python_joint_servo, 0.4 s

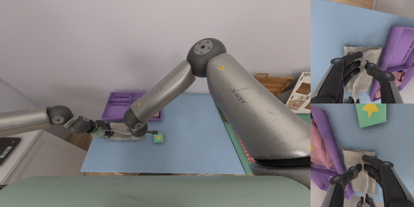R joints 102 -12 -121 113 -57 -20 32, 384 99 840, 30 12 -94, -95 4 -30, 0, tips 0 -9 144, 23 8 147, 0 9 145, -23 21 147. L joints 95 76 -125 134 -48 -28 -45, 399 292 833, 31 -13 -94, 95 1 31, 1, tips 0 9 144, 23 -8 147, 0 -10 145, -23 -11 147. Torso joints 732. Base. Head 0 52. Camera 129 3 1452, 62 0 -79, 0 -100 0
right.servo_j([1.787, -0.204, -2.115, 1.966, -1.001, -0.349, 0.563])
right.gripper.move(0.000)
right.move_thumb(0.000, -0.009, 0.144)
right.move_index(0.023, 0.008, 0.147)
right.move_middle(0.000, 0.009, 0.145)
right.move_ring(-0.023, 0.021, 0.147)
left.servo_j([1.665, 1.320, -2.181, 2.333, -0.835, -0.490, -0.780])
left.gripper.move(0.001)
left.move_thumb(0.000, 0.009, 0.144)
left.move_index(0.023, -0.008, 0.147)
left.move_middle(0.000, -0.010, 0.145)
left.move_ring(-0.023, -0.011, 0.147)
torso.move(0.732)
base.move(0.000, 0.000, 0.000)
head.move(-0.001, 0.901)

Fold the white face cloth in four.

right.servo_j([1.706, -0.233, -2.105, 1.943, -1.094, -0.419, 0.592])
right.move_thumb(0.000, -0.003, 0.142)
right.move_index(0.023, 0.009, 0.147)
right.move_middle(0.000, -0.001, 0.140)
right.move_ring(-0.023, 0.022, 0.147)
left.servo_j([1.574, 1.339, -2.157, 2.346, -0.767, -0.576, -0.843])
left.gripper.move(0.000)
left.move_thumb(0.000, 0.002, 0.142)
left.move_middle(0.000, 0.001, 0.141)
left.move_ring(-0.023, -0.012, 0.147)
